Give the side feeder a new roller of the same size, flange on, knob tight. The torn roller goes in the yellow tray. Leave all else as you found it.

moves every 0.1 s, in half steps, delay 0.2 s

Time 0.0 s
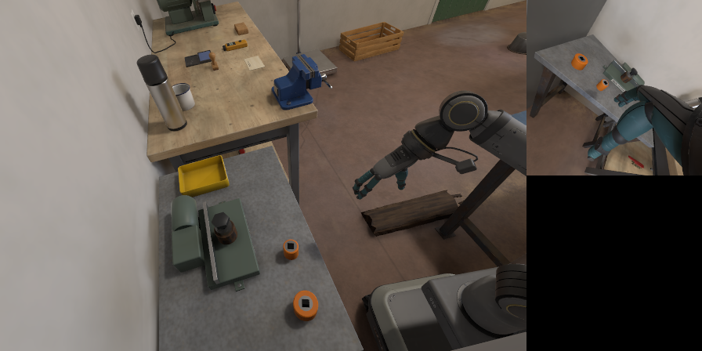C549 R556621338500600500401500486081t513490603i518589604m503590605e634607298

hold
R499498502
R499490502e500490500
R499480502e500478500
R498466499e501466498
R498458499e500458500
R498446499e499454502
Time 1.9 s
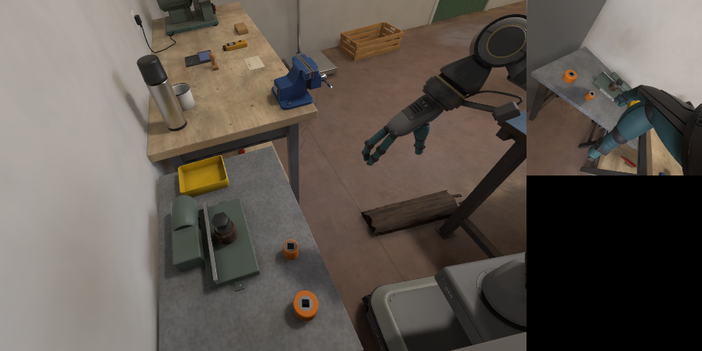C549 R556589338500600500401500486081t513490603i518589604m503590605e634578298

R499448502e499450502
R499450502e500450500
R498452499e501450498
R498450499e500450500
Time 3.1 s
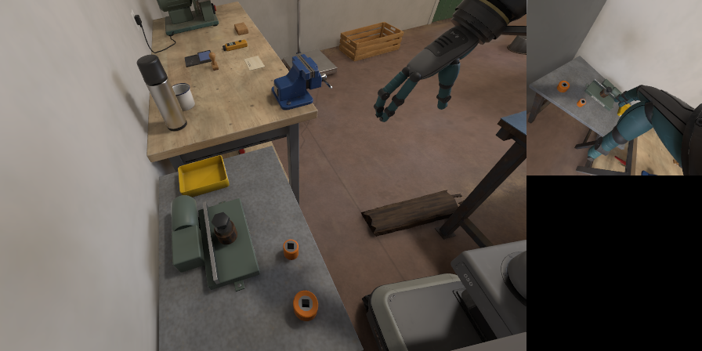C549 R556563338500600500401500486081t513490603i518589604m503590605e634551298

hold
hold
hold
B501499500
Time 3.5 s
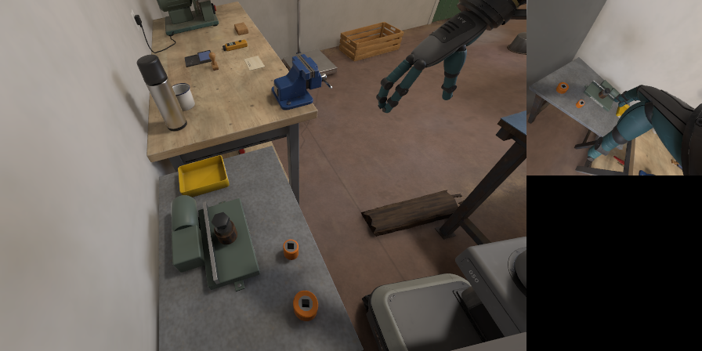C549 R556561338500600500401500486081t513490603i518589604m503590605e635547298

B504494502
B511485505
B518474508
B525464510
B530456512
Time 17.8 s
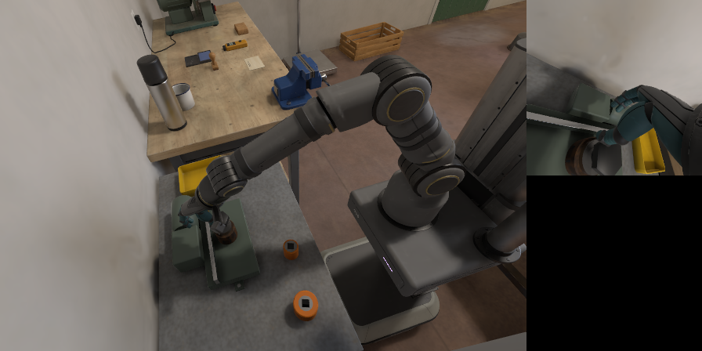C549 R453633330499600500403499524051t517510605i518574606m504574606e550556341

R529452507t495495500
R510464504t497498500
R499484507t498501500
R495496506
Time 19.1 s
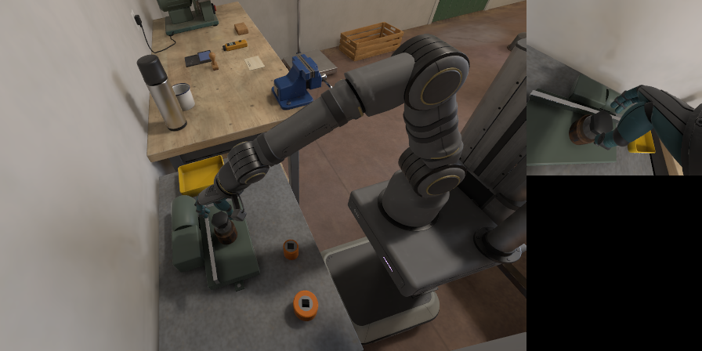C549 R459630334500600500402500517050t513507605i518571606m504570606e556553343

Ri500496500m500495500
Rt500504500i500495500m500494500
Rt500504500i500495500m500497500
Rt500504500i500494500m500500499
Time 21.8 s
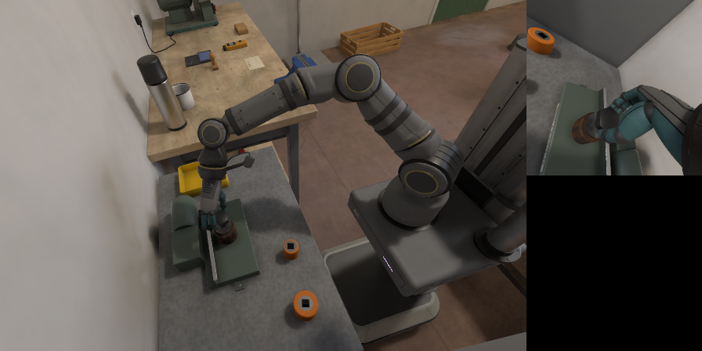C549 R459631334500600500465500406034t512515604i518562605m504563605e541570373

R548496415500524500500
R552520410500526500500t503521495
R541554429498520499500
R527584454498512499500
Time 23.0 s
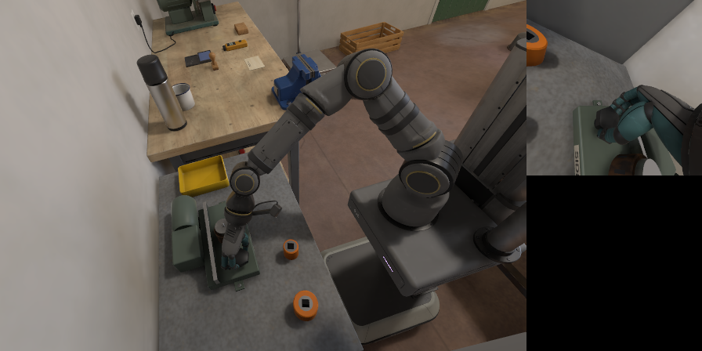C549 R470650315500600500449500414034t513515605i518562605m504562605e543566368

Rt500506499i500496499m500498499
R499500502t500499500i500501500m500501500
Rt500499500i500501500m500501500
Rt500498500i500502500m500502500
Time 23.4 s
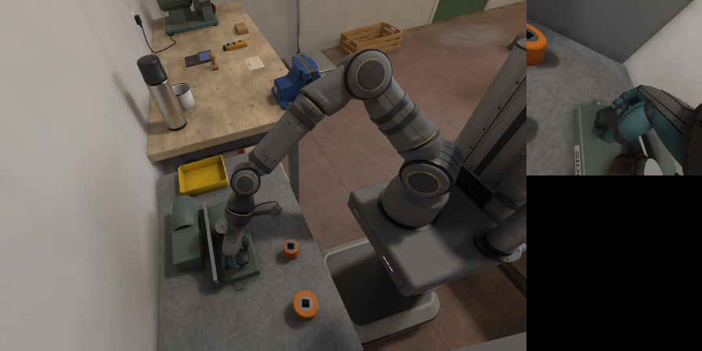C549 R470650315500600500449500414037t513513605i518563605m504564605e543566368

Rt500498500i500502500m500502500
Rt500495500i500506500m500506500
Rt500491500i500510500m500510500
Rt500490500i500510500m500510500
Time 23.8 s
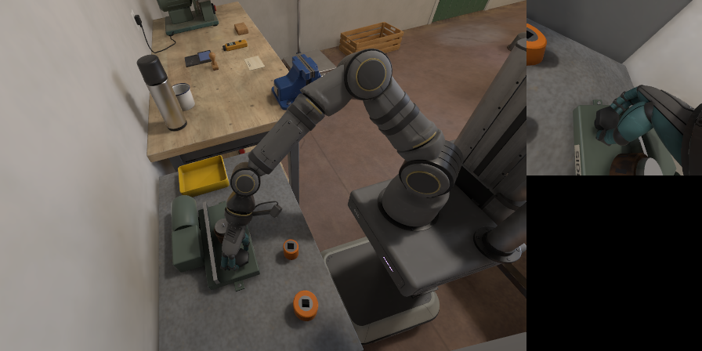C549 R470650315500600500449500414043t513511605i518566605m504566605e543566368

R500496500t500493500m500507500
R500476500
R499450502
R496420505500506500500
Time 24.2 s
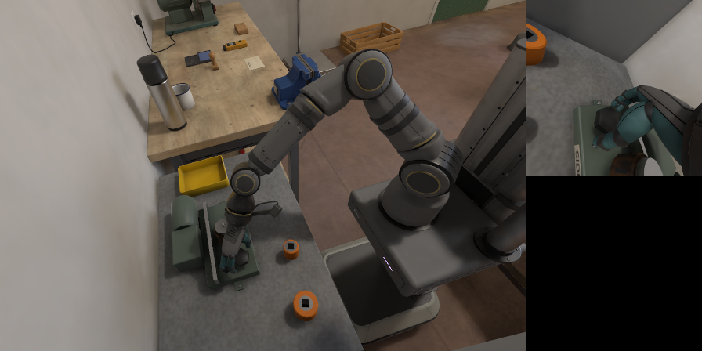C549 R470648315500600500449500414062t513502605i518576605m503576605e543565368

R495408509500512500500
R490422518500524500500
R486448525500534500500
R482474530500540500500
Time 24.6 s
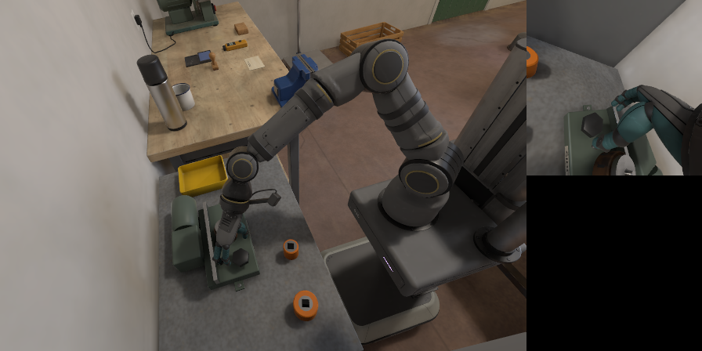C549 R469635317500600500443500418062t513501605i518576605m503576605e550559365

R482488532500542500500
R484498531500542500500
R482502532500544500500
R481504531500544500500
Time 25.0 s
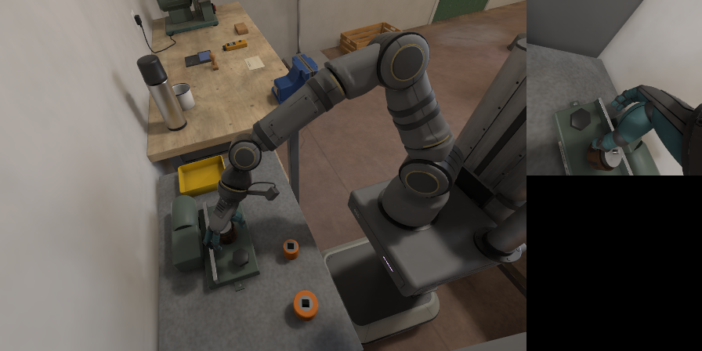C549 R466631322500600500424500435062t513501605i518576605m503576605e554556361

R481504531500544500500
R482502530500544500500
R484502531502544501500
R484502531503544500500
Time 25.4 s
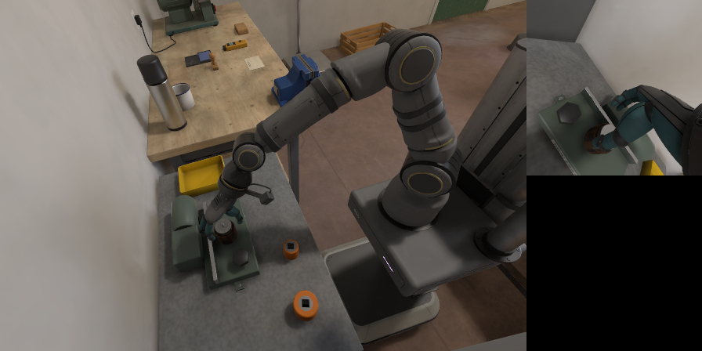C549 R463632327500600499409500458062t513501605i518576605m503576605e555554356

R484502531502542501500
R485502527500536500500
R487502521500528500500
R491500513500516500500
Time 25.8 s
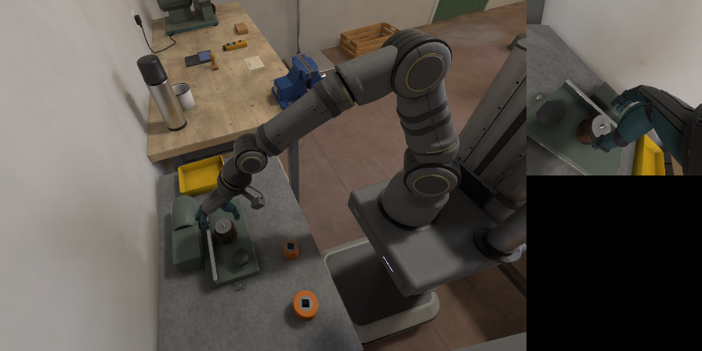C549 R460633333500600500402500482062t513501605i518576605m503576605e556553351

R495500506500508500500
hold
hold
hold
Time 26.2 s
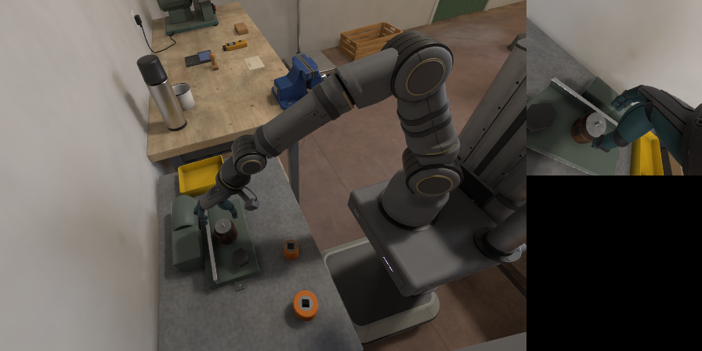C549 R459633334500600500401500490062t513501605i518576605m503576605e555553349

hold
hold
R501500498
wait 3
R500518500t499502500i499497500m500497500
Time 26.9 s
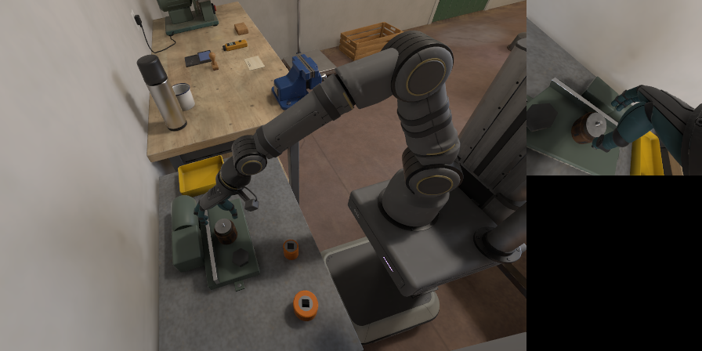C549 R459633334500600500401500490062t513501605i518576605m503576605e555553349

R500536497t499505500i499495500m500495500
R498550496
R498546496t500504500i500495500m500495500
R498530496t500504500i500495500m500495500
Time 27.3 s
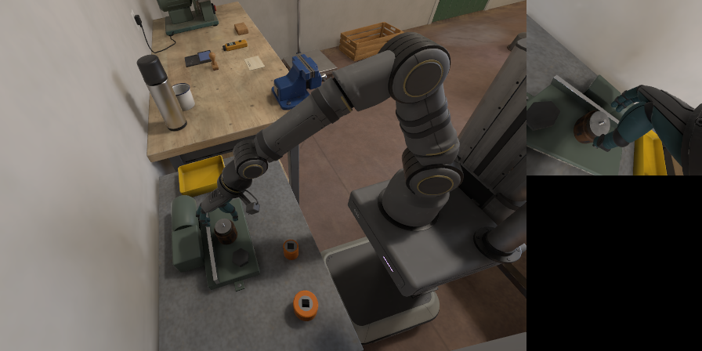C549 R459638334500600500401500490055t512505605i517572605m504572605e553554349

Rt500504500i500495500m500495500
R500502500t500504500i500495500m500495500
Rt500504500i500495500m500495500
Rt500504500i500495500m500495500
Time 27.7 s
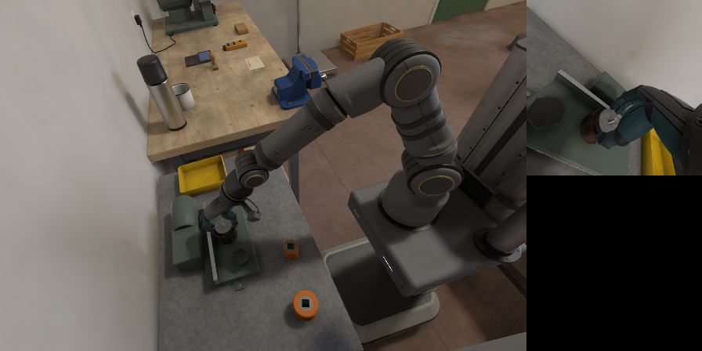C549 R459642333500600500401500490045t512509605i517566605m504567605e551555349

Rt500504500i500498500m500495500
Rt500504500i500501500m500495500
Rt500503500i500497500m500499500
Rt501511499i500491499m500497499
R500496500t501515497i500489498m500495498
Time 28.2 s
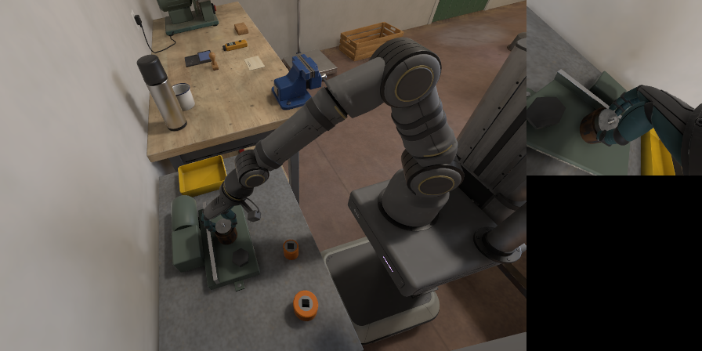C549 R459642333500600500401500490038t513512605i517564606m504562606e551555349

R500474500i500491498
R499450504t501516497i500489498m500492498
R500432518t501517497i499488498
R500434540
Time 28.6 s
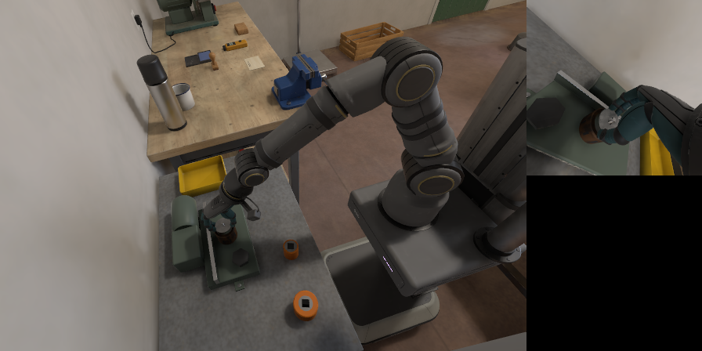C549 R459637333500600500401500490035t513514604i518561605m503562605e553554349

R499456577t500519496i499487497m501492498
R499488605t500522495i499487496m501491497
R499534608
R499572589t501522495
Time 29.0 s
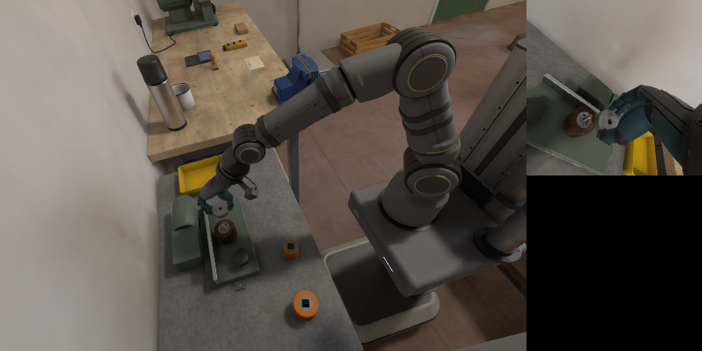C549 R459630347500600500401500490034t513514604i518560605m504561606e557553353

R499602552
R500612524
R500594506
R500566500
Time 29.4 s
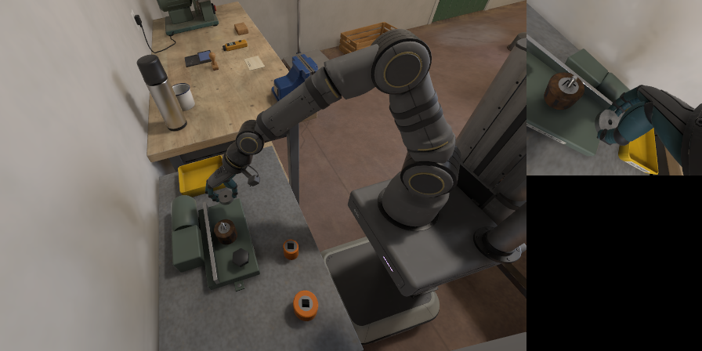C549 R459645356500600499401500490034t512514605i518560605m504561605e551557360

R498532499502500501500
hold
R501502498
hold
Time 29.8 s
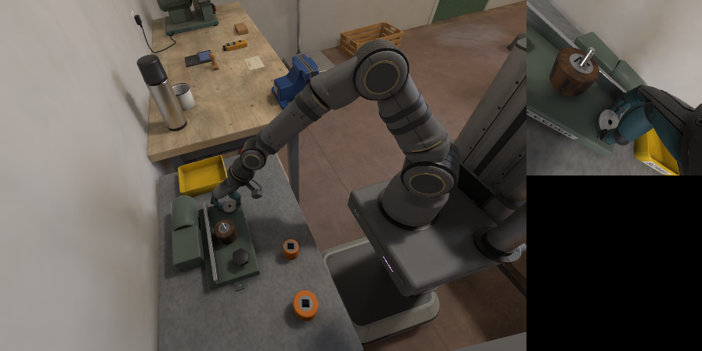C549 R459654356500600500401500490034t512514605i518560605m504561605e547560361

hold
R500500500500498500500t501517497i500491498m500494498
Rt500506499i500497499m500498499
Rt500499500i500501500m500501500
Rt500499500m500501500
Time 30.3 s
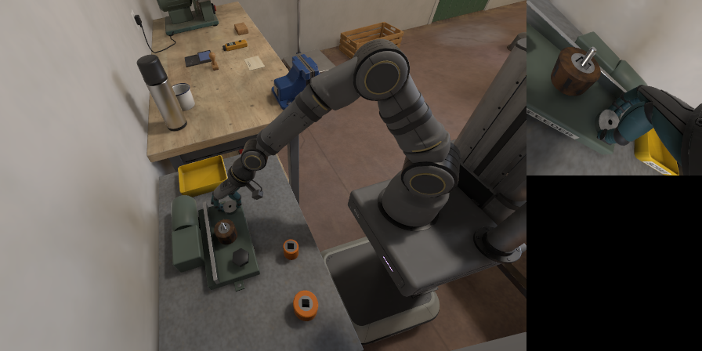C549 R459654356500600500401500489035t512513605i518561605m503561605e547560362

Rt500498500i500501500m500502500
Rt500498500i500502500m500502500
Rt500495500i500507500m500506500
R499496502t500491500i500512500m500511500
R500480500t500487500i500516500m500515500
R500456500t500486500i500516500m500516500
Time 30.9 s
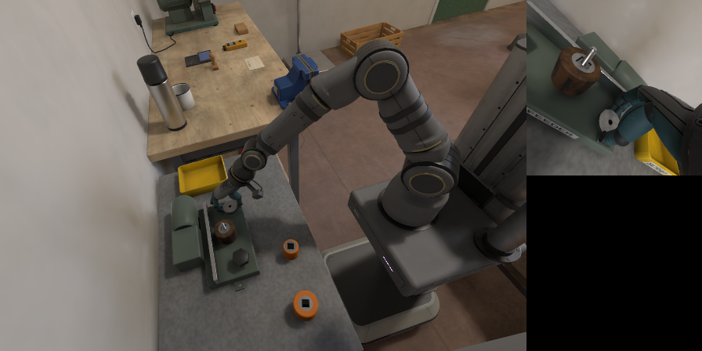C549 R459654356500600500401500489045t512508605i518566605m503567605e547560362

R500426500t500491500
R498404496
R500400476
R499414449
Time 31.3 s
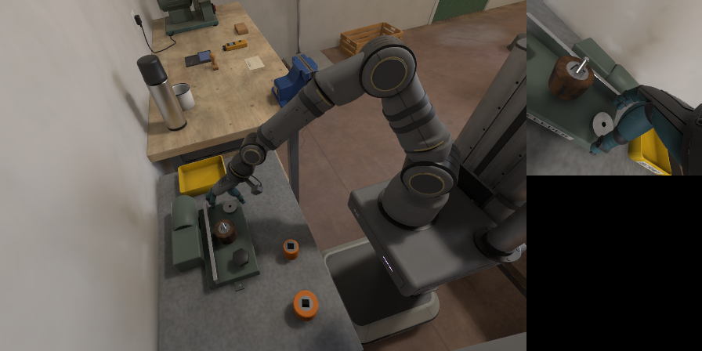C549 R459645356500600500401500489077t512494605i518584605m503584606e552556360

R500450418500498500500
R501480402500496500500
R501502405
R499506425500496500500
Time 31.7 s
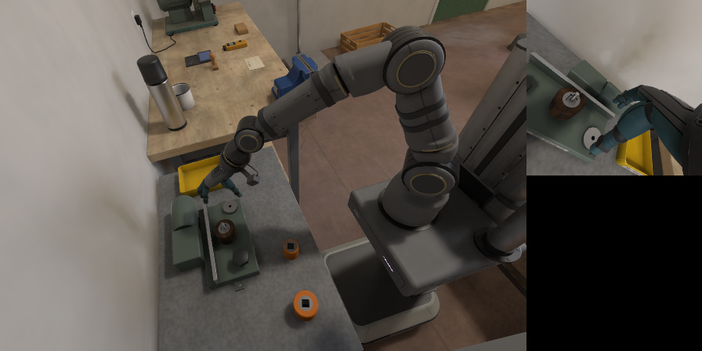C549 R459632346499600500401500488078t512494605i518585605m503584605e556553353

R501504456
R500502482
hold
hold
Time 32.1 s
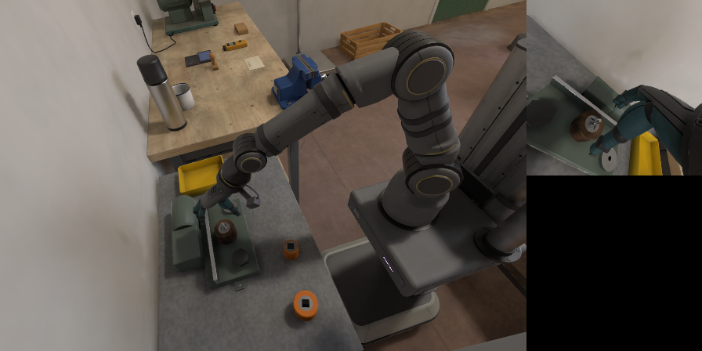C549 R459633334499600500401500486078t512494605i518585605m503584605e556553349

R498528499498500499500t501502500i500497500m500498500
R498554499t501504500i500495500m500496500
R498574499t500504500i500495500m500496500
R498570499t500504500i500496500m500495500
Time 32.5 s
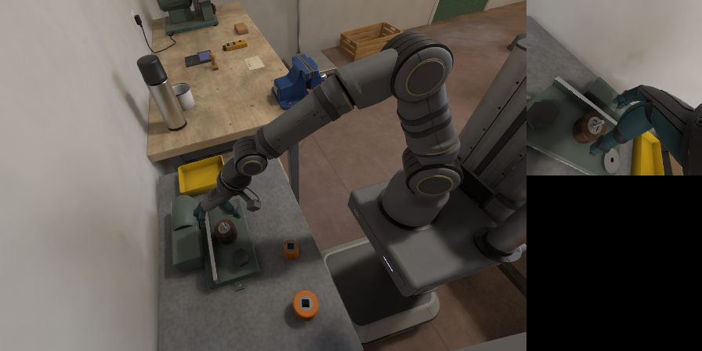C549 R459637334500600500401500486073t513496605i518581605m503583605e554554349

R498548499t500504500i500495500m500495500
Rt500504500i500495500m500495500
Rt500504500i500496500m500495500
Rt500504500i500495500m500495500
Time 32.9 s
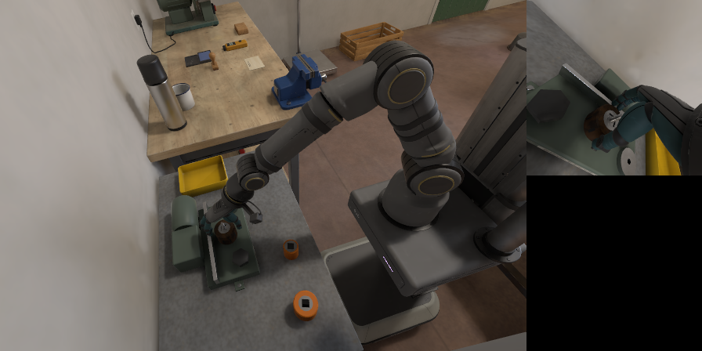C549 R459646333500600500401500486062t513501605i518575605m503577605e549556349

Ri500495500m500495500
Rt500503500i500495500m500495500
Rt500503500i499500500m500495500
Rt500500499i500501500m500495500
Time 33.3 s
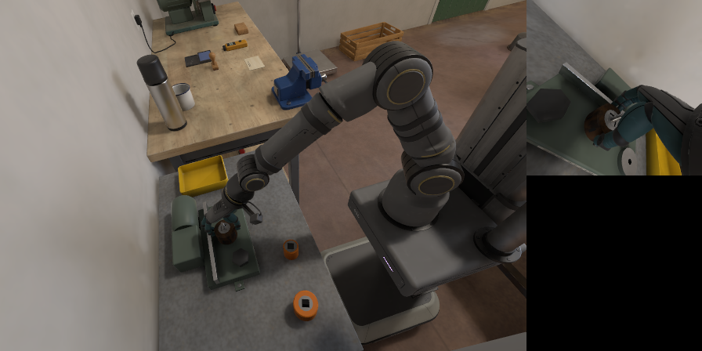C549 R459646333500600500401500486053t513505605i518571605m503570606e549556349

Rt500506500i500495500m500498500
Rt500514499i500490499m500496499
Rt501521498i499486498m500494498
R500496500m500493498
R500474500t501522497i499485498m501491498
R500446500e523488510
R500420503
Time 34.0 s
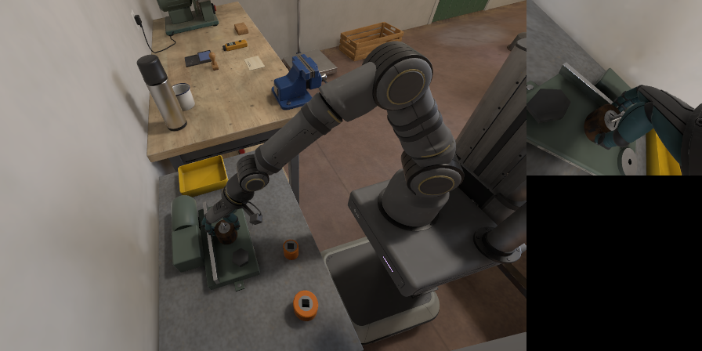C549 R459646333500600500401500486049t513507604i517569605m503569605e550556349

R500410503
R499404504
R495408509500502500500
R479432543500508500500
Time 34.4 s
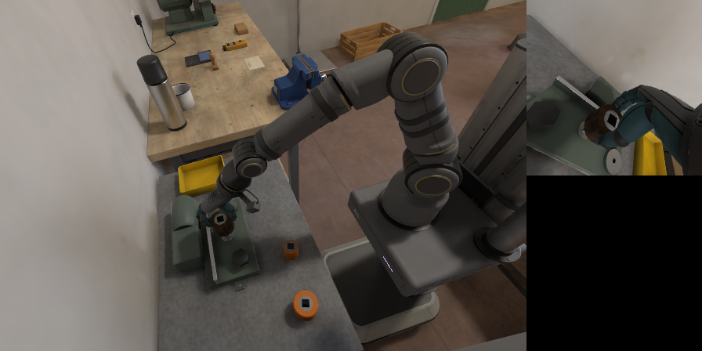C549 R459629334500600500401500486049t513507604i518569605m503569605e556553350

R464464578498516499500
R452492607498520499500
R447506616500522500500
R445510617502522501500
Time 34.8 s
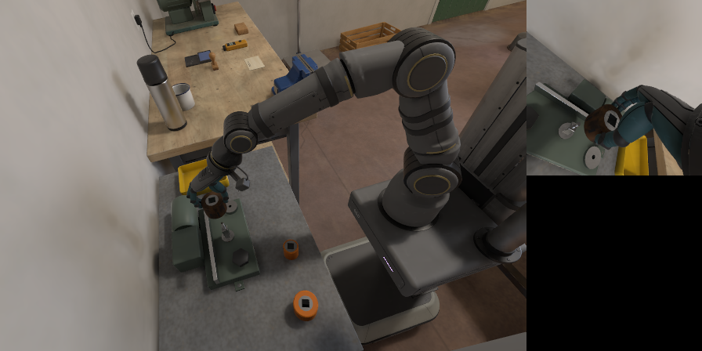C549 R454622344500600499400500494049t513507604i518569605m503569605e555554353

R444512619502522501500
R447512618500522500500
R447512618500522500500
R447512618500524500500
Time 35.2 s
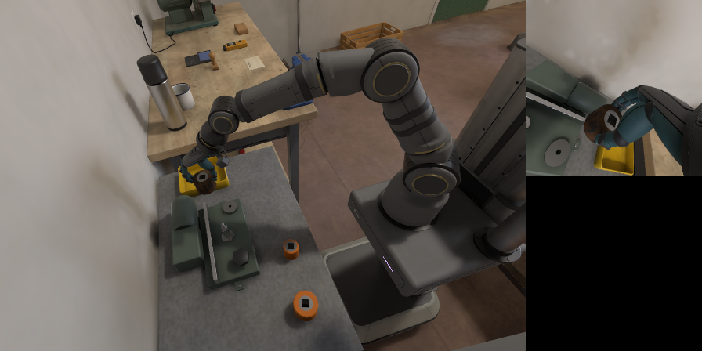C549 R444624365500600499400500507049t513507604i518569605m503569605e546560359

R448516614502522501500
R453538602502520501500
R460562585502516501500
R474576554502512501500
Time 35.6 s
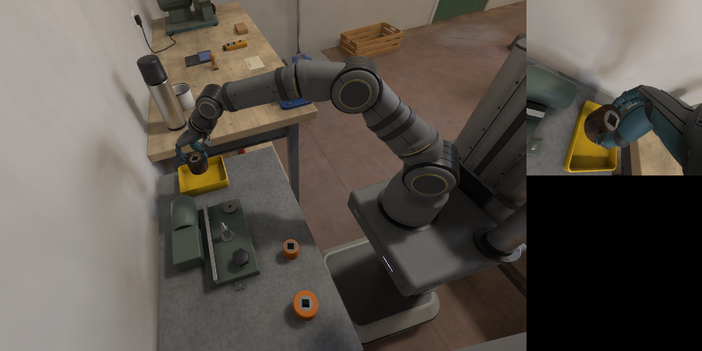C549 R434629388501600499402501522049t513507604i518569605m503569605e536571365

R486570528
R496546507
R500520500500500500500
hold
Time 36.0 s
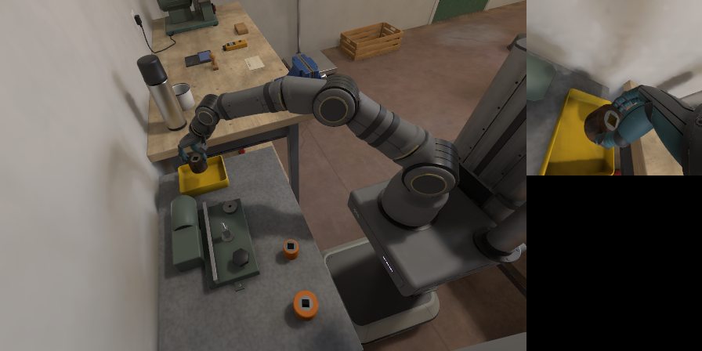C549 R431640393500600500403500526049t513507604i518569605m503569605e531578368

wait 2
R500498500
R500500500
R500518500502500501500
R500536500
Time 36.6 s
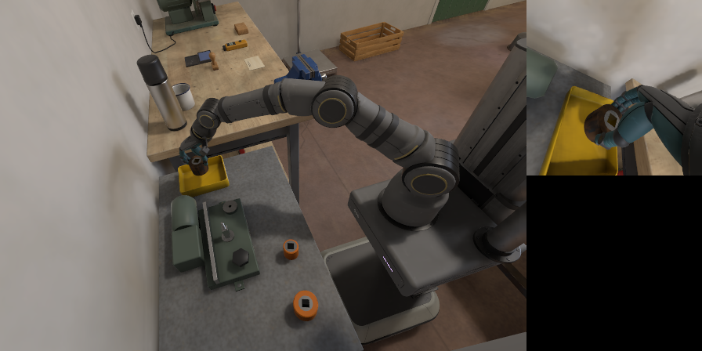C549 R431641393500600500403500526049t513507604i518569605m503569605e531579368

R500556500
R500560500
R500552500
R500534500
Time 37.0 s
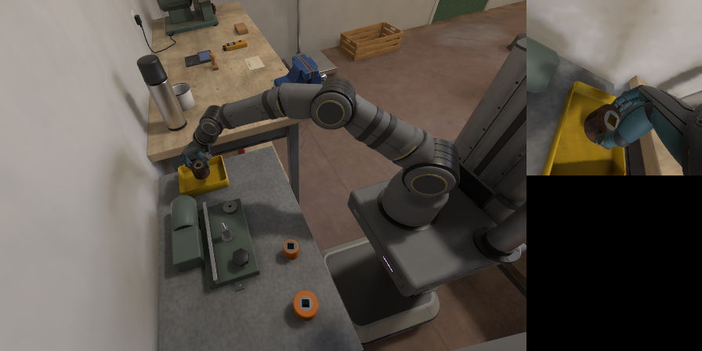C549 R431651393500600500403500526049t513507604i518569605m503569605e530581368

R501516498
R501506498
hold
hold
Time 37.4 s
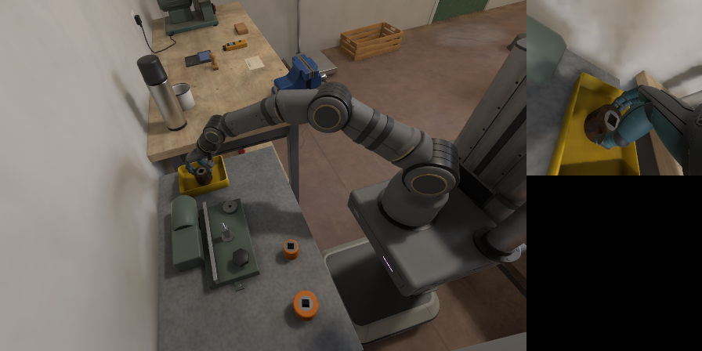C549 R431654393500600500403500526049t513507604i518569605m503569605e529583368

Rt502517499i500489499m500493499
R500500500500498500500t501506500i500496500m500498500
Rt500499500i500501500m500501500
Rt500499500i500501500m500501500
Rt500499500i500502500m500502500
Rt500498500i500502500m500502500
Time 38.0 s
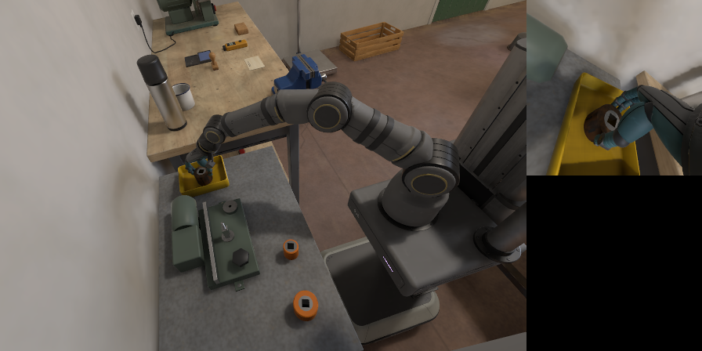C549 R431654393500600500403500525054t513504604i518571605m503571605e529583369

Rt500495500i500507500m500506500
R500496500t500490500i500511500m500511500
R500474500t500491500i500512500m500512500
R500446500
R500412500
R503392497
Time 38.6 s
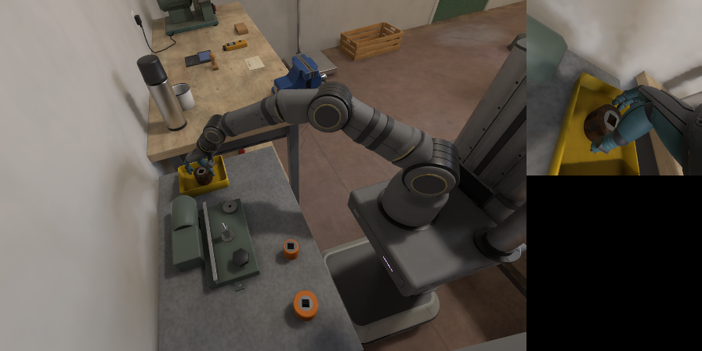C549 R431650393500600500403500525077t513494605i518585605m503584605e530581368

R515392476
R534410452
R553444424
R568474408
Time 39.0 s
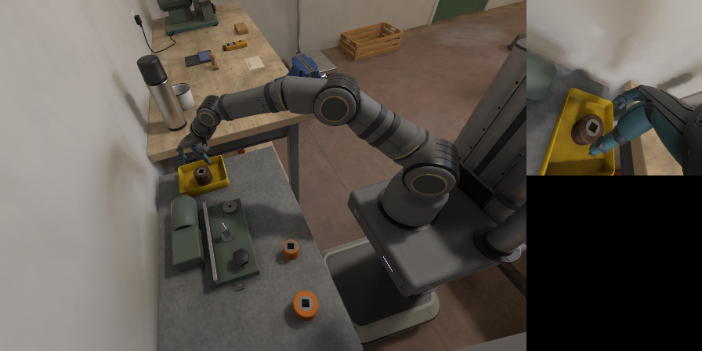C549 R434632390500600500403500525078t513494604i518585605m503585605e535573365

R577496397
R578502393
R578502393
R578502393498498499500
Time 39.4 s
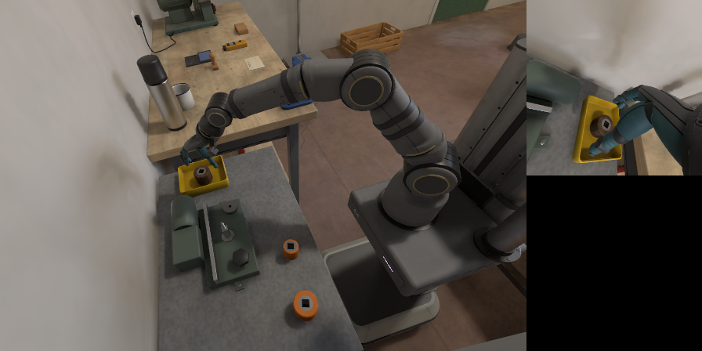C549 R445629375499600501403499525078t513494604i518585605m503585605e547559356

R578502393
R577502394
R577502394500498497500
R577502394
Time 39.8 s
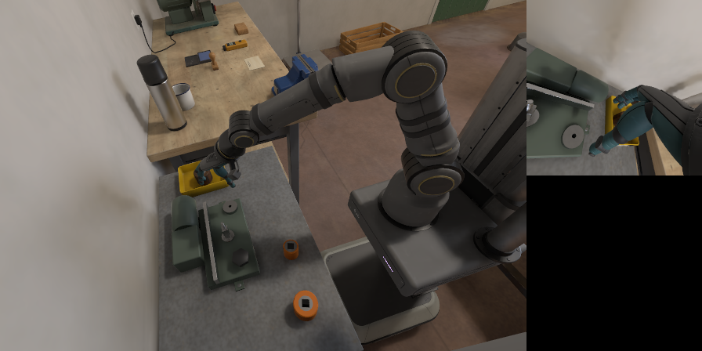C549 R459630356499600500403499524078t513494604i518585605m503585605e559551347

R577502394
R575502393500498500500
R575502393
R577502394
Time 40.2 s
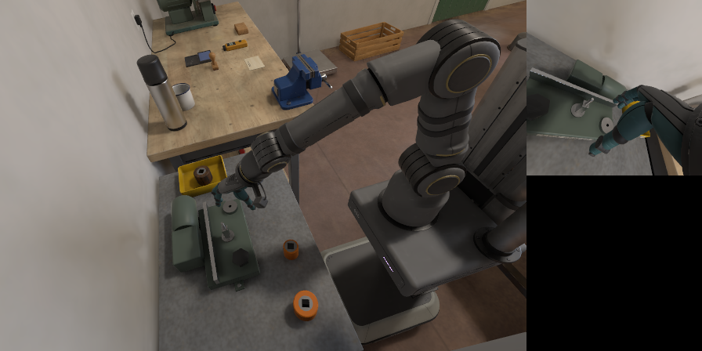C549 R473630337500600500403499524078t513494604i518585605m503585605e570548343

R577502394498498499500
R577502394
R577502394
R575502396
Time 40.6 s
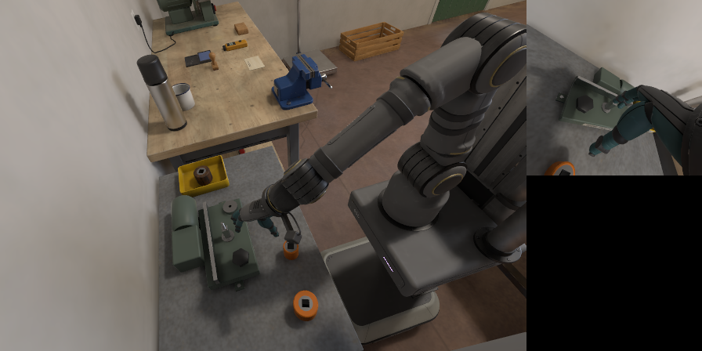C549 R487630318499600500403499522078t513494604i518585605m503585605e577547342

R575502396500498497500
R573508399
R562534414
R547564435
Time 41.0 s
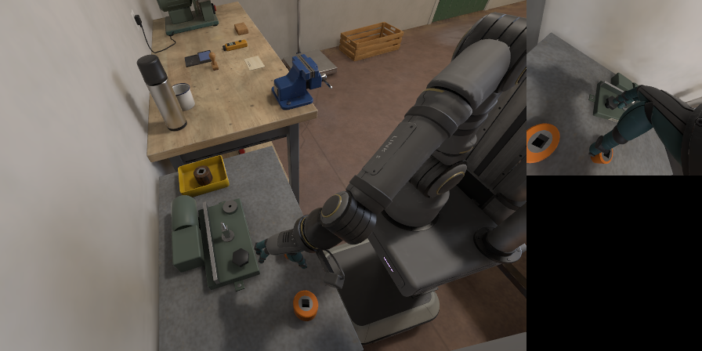C549 R500631299499600500402499522078t513494604i518585605m503585605e579547341

R524582463
R510576485
R501550498
hold
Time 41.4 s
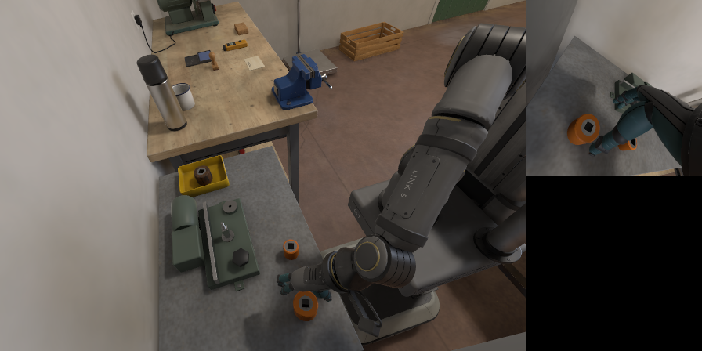C549 R508643288500600501402500521078t513494604i518585605m503585605e572549335

hold
R499500502
hold
R497502500500498500500t500503500i500497500m500497500
